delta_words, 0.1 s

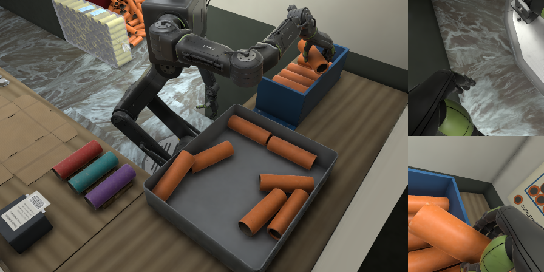R 419 657 1067, 7 99 13, 98 -9 19, 50, tips 15 12 124, 21 78 125, 4 78 125, -12 79 122, -28 76 109. L -10 1331 1525, -63 72 30, -74 -67 8, 96, tips 15 12 123, 21 -106 124, 4 -106 125, -13 -107 122, -28 -104 102. Base. Camera 1685, -1 71 70, 100 1 0

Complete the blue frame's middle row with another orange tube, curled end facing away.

R right 24 down 1 away 59 tipnear 1 ccw 18 tipright 1 close 15t500523496i499488498m500493499r500497499l500499500 L right 0t500500500 B500500500
